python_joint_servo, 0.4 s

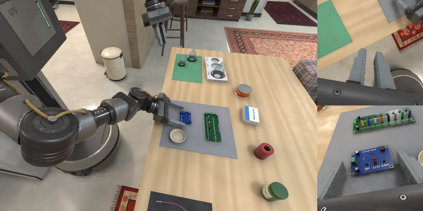R joints 73 37 -106 94 0 -61 105, 715 -243 18, 90 -7 -43, -8 -100 0, 84. L joints 120 9 -117 82 -47 20 123, 637 12 224, 27 -32 -91, -77 -64 0, 14. Torso joints 639. Camera 608 -630 536, 2 65 -76, 100 -2 1
right.servo_j([1.277, 0.644, -1.843, 1.649, -0.002, -1.060, 1.825])
right.gripper.move(0.084)
left.servo_j([2.088, 0.149, -2.042, 1.436, -0.828, 0.356, 2.144])
left.gripper.move(0.014)
torso.move(0.639)

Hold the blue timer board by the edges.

right.servo_j([1.275, 0.639, -1.859, 1.634, 0.025, -1.051, 1.814])
